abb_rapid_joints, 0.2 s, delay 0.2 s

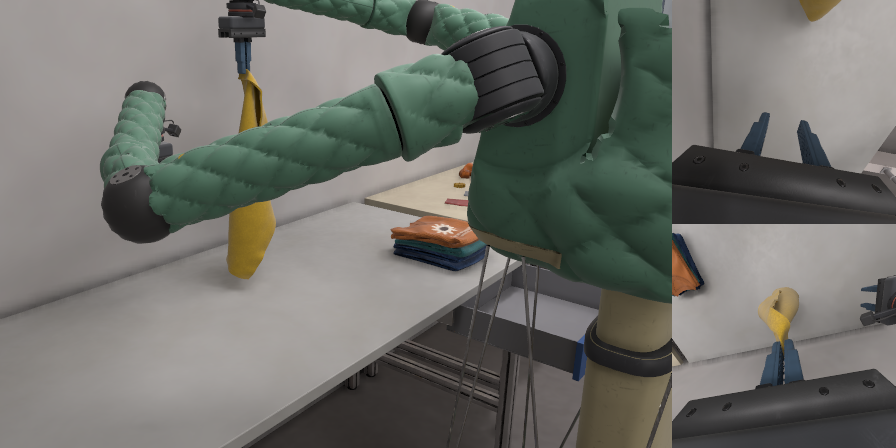R joints 99 20 -82 84 96 -101 -115, 839 40 1358, 0 0 -100, 0 100 0, 4. L joints 62 44 -57 92 70 -102 -51, 859 310 1094, 1 0 -100, -100 0 -1, 40. Torso joints 839. Base. Camera -353 1113 1473, 61 -73 -31, -77 -64 0
T_ROB_R: MoveAbsJ [98.6,19.9,-82.2,84.1,96.3,-101.1,-114.8], vmax, fine, tool0;
T_ROB_R: g_MoveTo 4.1;
T_ROB_L: MoveAbsJ [62.1,43.8,-56.8,91.5,69.5,-102.0,-50.6], vmax, fine, tool0;
T_ROB_L: g_MoveTo 40.0;
Set_torso [839.3];
Set_base [0.0,0.0,0.0];

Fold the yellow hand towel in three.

T_ROB_R: MoveAbsJ [98.6,19.9,-82.2,84.1,96.3,-101.1,-115.0], vmax, fine, tool0;
